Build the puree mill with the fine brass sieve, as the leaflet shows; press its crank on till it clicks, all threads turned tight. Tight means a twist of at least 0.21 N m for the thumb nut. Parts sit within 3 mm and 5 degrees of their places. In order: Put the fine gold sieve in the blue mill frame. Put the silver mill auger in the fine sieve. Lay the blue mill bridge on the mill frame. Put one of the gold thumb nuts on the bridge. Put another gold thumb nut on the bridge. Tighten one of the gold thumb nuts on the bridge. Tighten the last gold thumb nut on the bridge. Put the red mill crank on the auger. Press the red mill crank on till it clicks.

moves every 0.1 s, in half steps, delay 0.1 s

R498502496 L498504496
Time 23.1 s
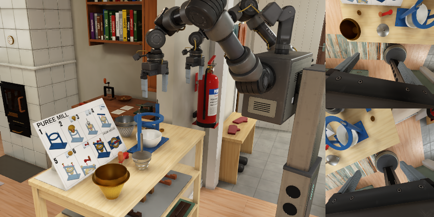C518 R544584614500600500563501578110e603493628 L494578524500600499563501577110e529498471

hold
L496500496
L498498494502500500500
L500496490
L503494488504498498500
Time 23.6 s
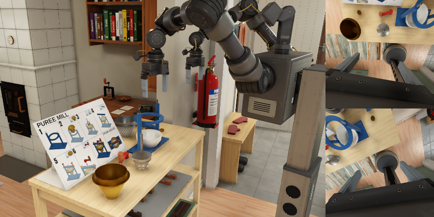C518 R544584614500600500563501578110e603493628 L494577524500600500563500577110e530498470

L505492484506498498500
L505490482508498498500
L507488480508498498500e529486487
L509488480510498496500e533486486
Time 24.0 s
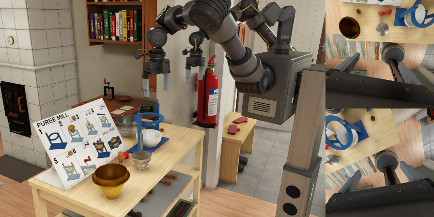C518 R544584614500600500563501578110e603493628 L495576522501600503562497578110e531499467

L513486479512500497500e535488480
L515486477512500497500
L515486475514500497500
L517488475516500497500
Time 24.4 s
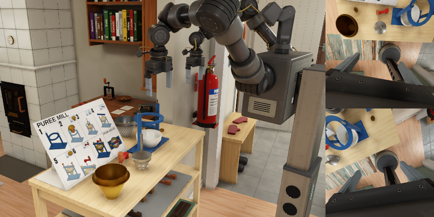C518 R544584614500600499563501578110e603493628 L499572518503599512562489578110e537502458

L521488477518500495500e538508462
L523488477518502495500
L525488479518504495500
L527490481520506495500
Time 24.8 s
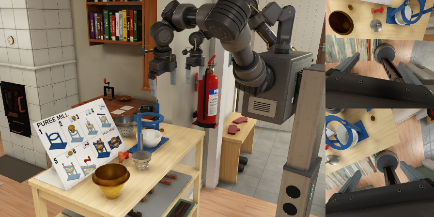C518 R544584614500600500563501578110e603493628 L504570514506597524562478575110e543507448

L529492481522506495500
L531492483524508493500e532536458
L531494487526510493500e532538460
L532494492526512493500e524544463
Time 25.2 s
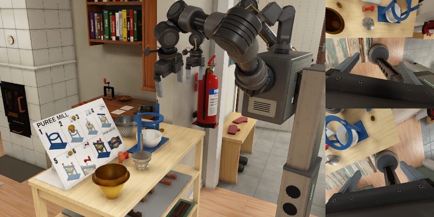C518 R544585614500600500563501578110e603493628 L510568511511592538565464567110e548517439

L534494496526516495500e516554463
L536494500526518495500e508560466
L536494502528520495500e503564470
L536494504528524497500e497568474
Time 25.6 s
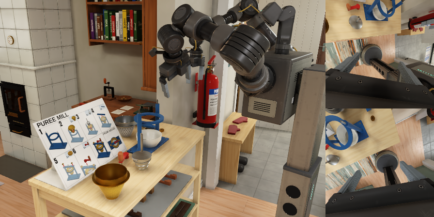C518 R544584614500600499563501578110e603493628 L518567512518583552570452552110e551528432

L536492506528526497500e489568479
L538490510528528499500e479574485
L538490510528530499500e472574491
R496502500 L538490510526532501500e462574500
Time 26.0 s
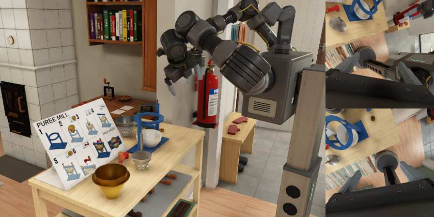C518 R544584614500600500563501578110e603493628 L526564514529572563577444529110e550541428

L536486510524534501500e454570504
L536484510524536503500e445570511
L536484508522538505500e439564517
L534482506522538507500e437558525
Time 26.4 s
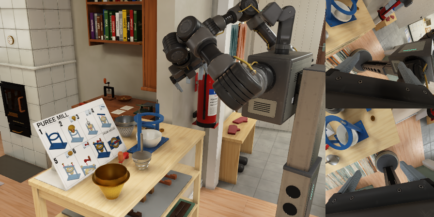C518 R544584614500600500563501578110e603493628 L534561517542563565582443502110e545552428

L532482502520538509500e435550529
L532482500517538511500e436540533
L530482495515538513500e440526533
L528482493513538515500e446510529
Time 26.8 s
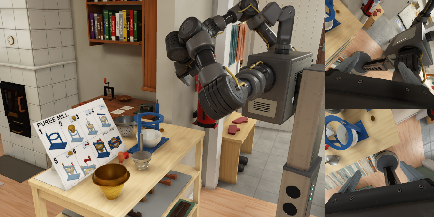C518 R544584614500600500563501578110e603494628 L542557519553559561583451475110e536559432

L528482491513538515500e457502526
L527484487511536515500e459498526
L527484485509534514500e459498528
L523486481507532516500e457492528
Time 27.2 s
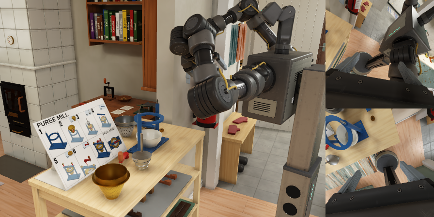C518 R544584614500600500563501578110e603493628 L550553519560560552579461453110e529559437

L521484479505532516500e460482532
L508476490501536516500e448458547
L487480523499542520500e433422569
L465492558499546524500
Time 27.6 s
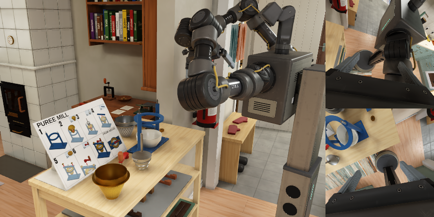C518 R544584613500600500563500578110e603493628 L556549520564567539570471435110e520553444

L458506580499548524500
L466516586501544518500
L478522583493526518500
L484528571475494519500e459422606
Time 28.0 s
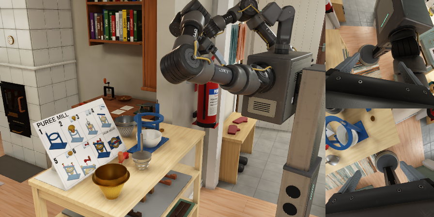C518 R543585614500600499563501578110e603493628 L552552536562576520553478418110e509537462

L487530561461468526500e477406601
L485530553457454528500e495398594
L484528547460450530500e508396588
L480526541466450532500e516398587
